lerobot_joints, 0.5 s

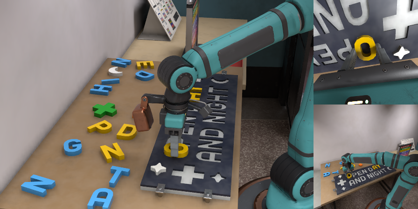R joints -29 -11 118 0 73 34, 471 231 38, -1 0 -100, 8 100 -1, 51. Base. Camera 419 1253 718, 9 -88 -47, -99 -10 0
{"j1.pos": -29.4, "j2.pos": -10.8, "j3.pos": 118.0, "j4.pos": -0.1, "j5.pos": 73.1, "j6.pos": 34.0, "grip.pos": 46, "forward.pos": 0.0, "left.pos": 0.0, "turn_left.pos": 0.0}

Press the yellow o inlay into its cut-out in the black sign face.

{"j1.pos": -29.1, "j2.pos": -10.6, "j3.pos": 118.2, "j4.pos": 0.0, "j5.pos": 72.8, "j6.pos": 33.7, "grip.pos": 37, "forward.pos": 0.0, "left.pos": 0.0, "turn_left.pos": 0.0}
